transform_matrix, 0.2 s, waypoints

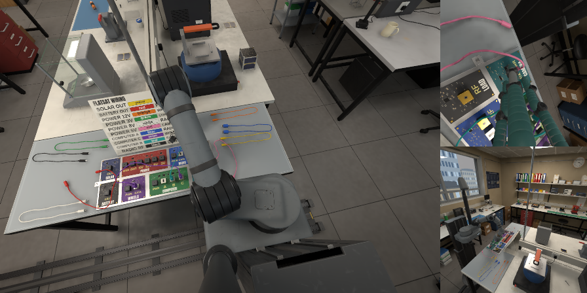R 320 182 946, -49 -24 -84, -76 -34 55, 33. Base. Camera 2 157 1707, 46 -8 -89, -17 -98 0
matrix: 0.420 -0.762 -0.494 0.320 -0.908 -0.343 -0.242 0.182 0.015 0.550 -0.835 0.946; gripper: 0.033
base: 0.000 0.000 0.000

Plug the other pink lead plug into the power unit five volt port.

matrix: 0.419 -0.760 -0.497 0.338 -0.908 -0.342 -0.242 0.190 0.014 0.552 -0.834 0.970
